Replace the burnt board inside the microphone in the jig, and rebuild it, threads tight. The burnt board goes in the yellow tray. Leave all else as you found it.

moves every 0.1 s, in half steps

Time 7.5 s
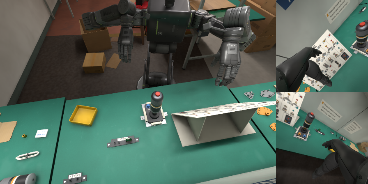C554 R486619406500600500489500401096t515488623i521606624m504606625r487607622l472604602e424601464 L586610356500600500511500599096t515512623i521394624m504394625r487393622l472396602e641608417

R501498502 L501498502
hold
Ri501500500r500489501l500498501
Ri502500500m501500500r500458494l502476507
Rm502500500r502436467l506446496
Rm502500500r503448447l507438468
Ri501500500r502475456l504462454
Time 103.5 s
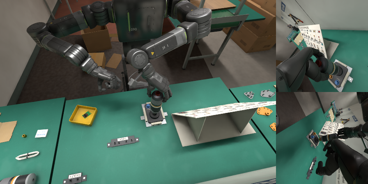C554 R463633350509588454599499517025t516520606i516575607m507544574r490540566l479539559e375591412 L521632339500600500408500539053t516490624i523422626m506422625r490460566l479461560e564570391

L501498502500586500500t501467494i499516497m500514496
L503498501500600500500t501469494m500514496r500500497l501500497
L503498501501604502500t501467492i498519496m500517495r500500497
L503498501501606502500t501467493l501500498
L501498502500606500500r500500497l500500498
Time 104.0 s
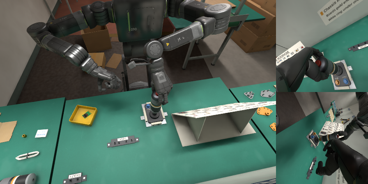C554 R463633350509588454599499517025t516520606i516575607m507544574r490540566l479539559e375591412 L521632339500600501468499595050t516488624i524423625m506422625r490460561l479461555e585569396

L501498502498604501500e576510532
L501498504501600502500i498518497r500499497l500500498
L503498503501596502500
L503498503501590502500r500499498l500499498
L503498503501584502500
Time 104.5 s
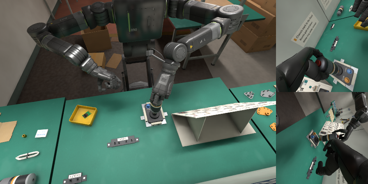C554 R463633350509588454599499517025t516520606i516575607m507544574r490540566l479539559e375592412 L521632339501600500552499585050t515488625i524423626m506423625r490459558l479460553e599574403

L503498501501582502500
L503498501501580502500i498518496r499499499l500499499
L503498501501580502500
L503498501503588501500
L503500501503596501500t500467492r500498499l500499500
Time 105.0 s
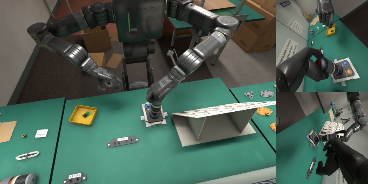C554 R463633350509588454599499517025t516520606i516575607m507544574r490540566l479539559e375592412 L521632339501600499596499528050t515488625i524423626m506423625r490458556l478459551e597585400

L503500501503602501500
L503500503500604500500e401506461
L503498503500594500500
L503498503502578499500t500472494i499515497m500514496
L501498504502558499500t500488499i499506499m500506499
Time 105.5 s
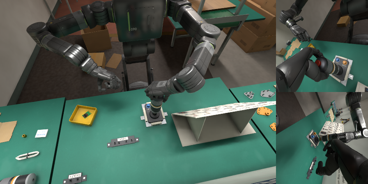C554 R463633350509588454599499517025t516520606i516575607m507544574r490540566l479539559e375591412 L521632339500600499585500448050t515488624i524423625m506422625r490457556l478458551e575588391

L503498503502538499500t501500500i500499500m500499500
L503498503502520499500t500501500
Lt500502500i500499500m500499500
Lt499502500i500499500m500499500
Lt499504500i500496500m500496500
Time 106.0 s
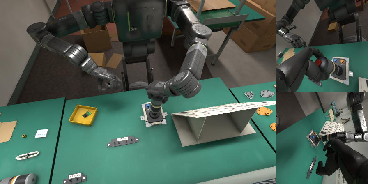C554 R463633350509588454599499517025t516520606i516575607m507544574r490540566l479539559e375591412 L521632339500600500574500433056t516490624i525419626m506419625r490457556l478458551e567587390

Li499494500m500494500r500500503l500500503
Lt500502500m500494500r500502506l501502505
Li499498500m500498500r500504505l501503504
Lt500499500r500502505l501502504
L501498504500498500500r500499503l500500503
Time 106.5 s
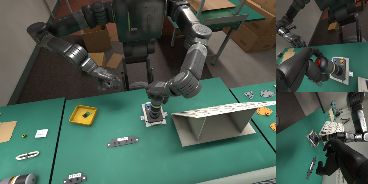C554 R463633350509588454599499517025t516520606i516575607m507544574r490540566l479539559e375591412 L521632339500600500574500433064t515493624i523414626m506414625r490460562l479461556e567587390

L501498504500488500500r500499503
L503498501500474500500r500500502l500500502
L503498501498456501500e563504511
L503498501498436501500r500501501
L503498503500414500500r500501501
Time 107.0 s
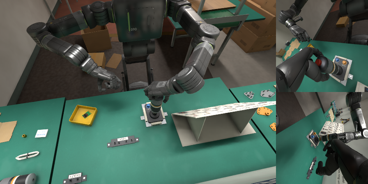C554 R463633350509588454599499517025t516520606i516575607m507544574r490540566l479539559e375591412 L521632339501600500591499458063t515492624i523414626m506414625r490459565l478461559e579588392

L503498503500402500500e603496540
L501498504499398503500
L501496502499400503500e570464534
L501496502499406503500
L501496502501414502500e530440522
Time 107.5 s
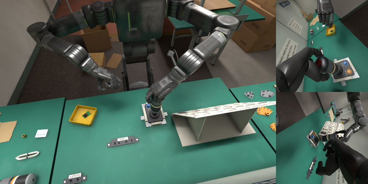C554 R463633350509588454599499517025t516520606i516575607m507544574r490540566l479539559e375591412 L521632339501600500591499542063t515492624i523414626m506414625r490460566l478461559e599582402

L501498502501420502500
L501498502500420500500
L501498502500420500500e480444498
L501498502500416500500
L503496501500412500500
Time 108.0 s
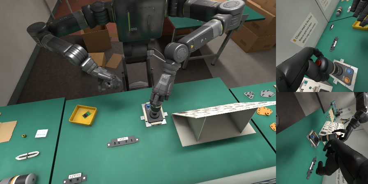C554 R463633350509588454599499517025t516520606i516575607m507544574r490540566l479539559e375591412 L521632339501600500541500591063t515492624i523414626m506414625r490460566l478461559e597568403

L503498501500406500500e446478477
L502496499498398501500
L503498501500394500500e414482469
L503498503500394500500
L501498504500394500500
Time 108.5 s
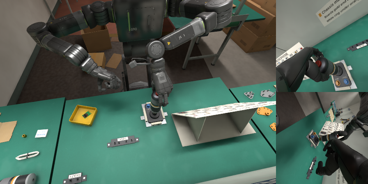C554 R463633350509588454599499517025t516520606i516575607m507544574r490540566l479539559e375591412 L521632339500600500455500590063t515492624i523414626m506414625r490460566l478461559e580564396

L501498504500394500500
L501498504502402499500t500495500i500504500m500505500e412518480
L502498506502416499500
L501498504502436499500i500504500m500505500e448534488
Re499500503 L503498503500456500500t500501500i500505500m500505500e472540490
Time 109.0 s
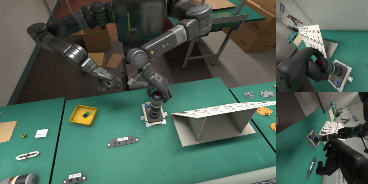C554 R463633350509588454599499517025t516520606i516575607m507544574r490540566l479539559e375591412 L521632339500600500405500531056t514489624i523418626m506419625r490460566l478461559e561569391

Lm500505500
L503500503500504500500i500505500m500501500
L501500502500530500500i500505500m500499500
L501498502500552500500i500505500
L501498502500572500500t500493499i500503499m500504499
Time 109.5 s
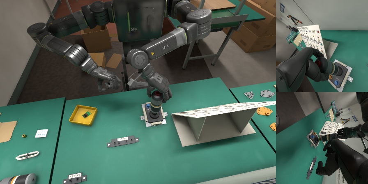C554 R463633350509588454599499517025t516520606i516575607m507544574r490540566l479539559e375591412 L521632339500600500409500541055t515492624i523423626m506420625r490460566l478461559e564571391

L501498502501590502500t501480498i500508498m500510498r500499498l501500498
L501498504501600502500t502469495i499514497m499515496r500500497
L501496504500604500500t501468494i499516497m499515496l501500497
L501496504498604501500t501467493i498518497m499517496r500500497
L503496501501606502500r500500497l501500498
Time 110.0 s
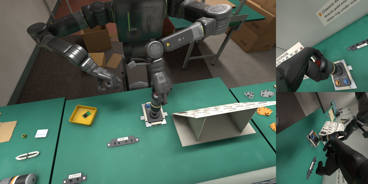C554 R463633350509588454599499517025t516520606i516575607m507544574r490540566l479539559e375591412 L521632339501600500472500596050t516488624i524424625m506423625r490460563l479461556e585570396

L503496503501604502500t500468493m500517495r500500497l500500498
L503498503501600502500r500500497l500500498e564516530
L503498503499594503500
L503498501499588503500r500499497l500499498
L503498501501584502500
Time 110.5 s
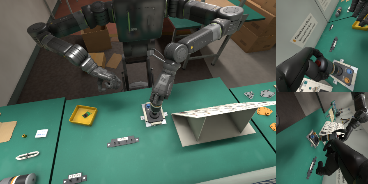C554 R463633350509588454599499517025t516520606i516575607m507544574r490540566l479539559e375591412 L521632339501600500555500584050t516488625i524424626m506423625r490460559l479460554e600575403

L504498501500582500500
L504498501501580502500t499467493r499499499l500499498
L504498501501582502500
L504498501502590499500
L503498501502598499500r500499499
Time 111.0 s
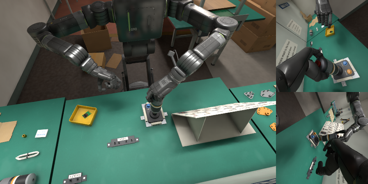C554 R463633350509588454599499517025t516520606i516575607m507544574r490540566l479539559e375591412 L521632340501600499597500525050t516488625i524424626m506423625r490459557l478459551e597586400

L503498501503602501500
L503498501501602502500
L503498503500592500500
L503498503502576499500t499475496i499513498m500513497r500499500
L503498503502554499500t499491499i500504499m500504499
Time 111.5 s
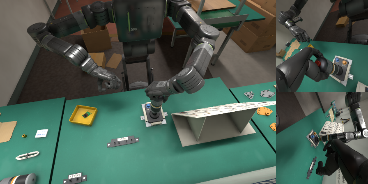C554 R463633350509588454599499517025t516520606i516575607m507544574r490540566l479539559e375591412 L521632339499600499584500446050t515488625i524424626m506423625r490458556l478459551e574589391

L503498503502534499500t500501500i500499500m500499500r500501500
L503498503499518498500t500501500i500499500m500499500r500501500
Lt500502500i500499500m500499500
Lt500502500i499499500m500499500
Lt500505500i499495500m500495500r500500501l500501501
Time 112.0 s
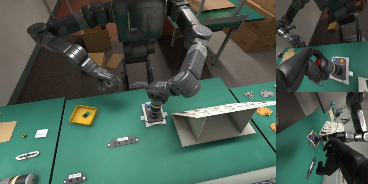C554 R463633350509588454599499517025t516520606i516575607m507544574r490540566l479539559e375591412 L521632340500600499574500433056t516491625i524420626m506419626r490458556l478459551e567588390

Lt499503500i499493500m500494500r500502503l501502503
Lt499501500i500493500r500501506l500501505
Li500497500m500498500l500501504
L501496504500498500500t500499500i500501500r500500503
L501498504500490500500m500501500r500500502l500500503e510496499
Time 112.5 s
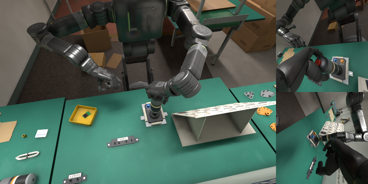C554 R463633350509588454599499517025t516520606i516575607m507544574r490540566l479539559e375591412 L521632339500600500575500434065t515493625i524413626m506414626r490460562l478461556e567588390

L501498502501478502500t500499500r500500502e529498505
L503498501500458500500r500500502l501500502
L503498501500440500500r500500502l501500502
L503498503500420500500r500500502
L503498503500404500500e603502538
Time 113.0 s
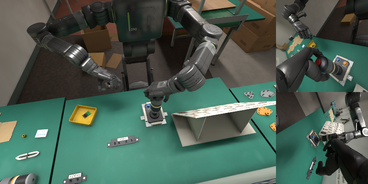C554 R463633350509588454599499517025t516520606i516575607m507544574r490540566l479539559e375591412 L521632339501600500595499470063t515492625i523414626m506414626r490460565l479461559e583589394

L503496501499398503500
L501496502499400503500e577468538
L499498503499406503500e553450529
L499498503500412500500
L501498502501418502500
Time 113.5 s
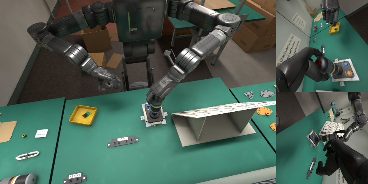C554 R463633350509588454599499517025t516520606i516575607m507544574r490540566l479539559e375592412 L521633339501600500585499552063t515492625i523414626m506414626r490460566l479461559e600580402

L501496502501420502500e500442506
L503496501501420502500e485440500
L503496501500418500500
L503498501500412500500
L500498500500406500500
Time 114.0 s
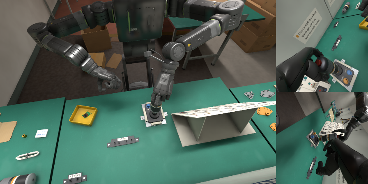C554 R463633350509588454599499517025t516520606i516575607m507544574r490540566l479539559e375592412 L521632339500600501529499596063t515492625i523414626m506414626r490460566l479461559e596568402

L501498502500400500500e432478472
L503496501499396498500
L503496501499394498500
L501500504500392500500e407500471
L501498504500392500500
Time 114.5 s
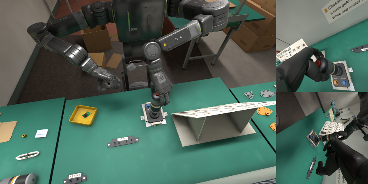C554 R463633350509588454599499517025t516520606i516575607m507544574r490540566l479539559e375591412 L521632339500600500443500582063t515492625i523414626m506414626r490460566l479461559e577566394

L503496503500400500500t500496500i500503500m500505500
L502498506502414499500t500501500i500504500
L502500506502432499500t500501500i500504500m500505500
L501500504500452500500i500504500m500506500e463538491
Re500496500 L501498504500476500500i500504500m500506500
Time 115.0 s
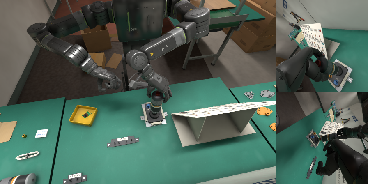C554 R463633350509588454599499517025t516520606i516575607m507544574r490540566l479539559e375591412 L521632339500600500403500526058t515492625i523419626m506420626r490460566l479461559e561572390

L503498503500500500500i500505500m500501500
L501496502500524500500i500505500e513486502
L501500502500546500500i500506500e527476506
L501498502500568500500t500497500i500502500m500503499
L501498502501588502500t500488499i500506499m500508498r500500498l500500499
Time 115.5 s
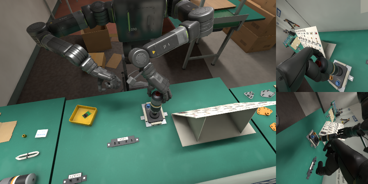C554 R463633350509588454599499517025t516520606i516575607m507544574r490540566l479539559e375591412 L521632339501600500413500550055t515492625i524423626m506422626r490460566l479461559e566569391

L501498502501600502500t501476497i499512497m500513496r500500497l500500497
L501498502500604500500t502468494i499516496m499516495
L499498503500604500500r500500497l501499497
L499496504500604500500t501467493i498518496m500517495r500500497l501499498
L501496504499604503500l501499498e580512533
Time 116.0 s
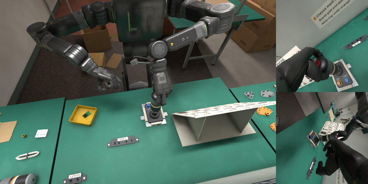C554 R463633350509588454599499517025t516520606i516575607m507544574r490540566l479539559e375591412 L521633339501600501486499599050t516489624i524424625m506424625r490460562l479460556e588569398

L501496504499602503500r500500497l500500498
L503498503501596502500
L503498503501588502500r500499497l500500498
L503498501501580502500
L503498501501578502500
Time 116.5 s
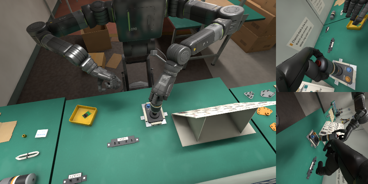C554 R463633350509588454599499517025t516520606i516575607m507544574r490540566l479539559e375590412 L521633339501600500564500577050t515489624i524424625m506424625r490459558l479460553e600575403

L503496501501578502500r499499498l500499498
L505496503501582502500
L503498501500588500500
L503498501500596500500
L503498501502600499500
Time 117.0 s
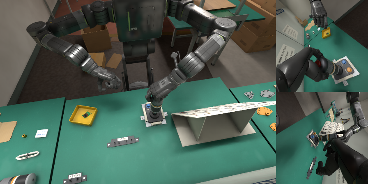C554 R463633350509588454599499517025t516520606i516575607m507544574r490540566l479539559e375590412 L521633339501600499599499512050t516489624i524424625m506424625r490458556l478459551e594586399

L503498503503604501500
L501498504503596501500
L504498505502580499500t501471494i498516497m500516496r500499500
L504498505502560499500t500487499i499507499m500507499
L504498505502540499500t500501500i500499500m500501500r500501500
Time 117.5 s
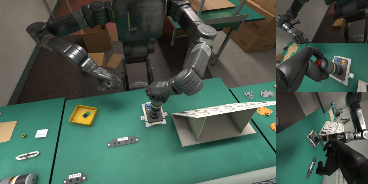C554 R463633350509588454599499517025t516520606i516575607m507544574r490540566l479539559e375590412 L520633339499600499581500441050t516489624i524424625m506423625r490458556l478459551e571588391

L503498503501522497500m500499500r500501500
L505498503t500502500i500499500m500499500
Lt499502500i500499500m500499500
Lt500504500i500498500m500497500
Lt499503500i499494500m500494500r500502502l500500503
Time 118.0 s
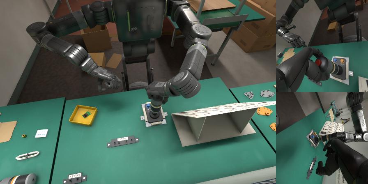C554 R463633350509588454599499517025t516520606i516575607m507544574r490540566l479539559e375590412 L521633339500600499574500433058t516492625i525419625m506419626r490459556l478459551e567587390

Lt499501500i499494500m500493499r500501506l500501503
L501498504500496500500l501502506
L499496504500486500500i500499500m500499500r500500504l500501503e519496500
L501498504500470500500t500499500i500501500r500500502l500500503
L503498503501452502500r500500502l500500502
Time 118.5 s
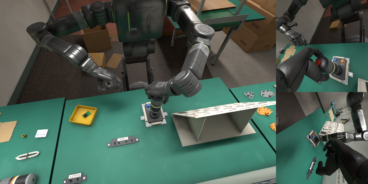C554 R463634350509588454599499517025t516520606i516575607m507544574r490540566l479539559e375591412 L521633339501600500581499441065t515493625i524414626m506413625r490460562l478460556e571587391

L503496501501432502500m500501500r500500502
L503498501500412500500r500500502e599500533
L501498502500400500500r500500502l500500501
L501496504501398502500
L501496502499404503500e569460537
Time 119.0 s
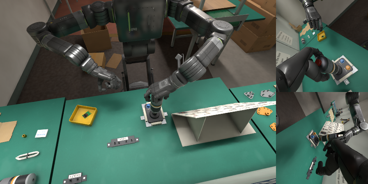C554 R464633350509588454599499517025t516520606i516575607m507544574r490540566l479539559e375591412 L521633339501600500599499514063t515492625i524414626m506414625r490460565l478460559e594587399

L501496502498412501500l501500501
L501498502500418500500
L501498502501422502500l501501501e507446510
L501498502499424503500e494436506
L501496502499424503500
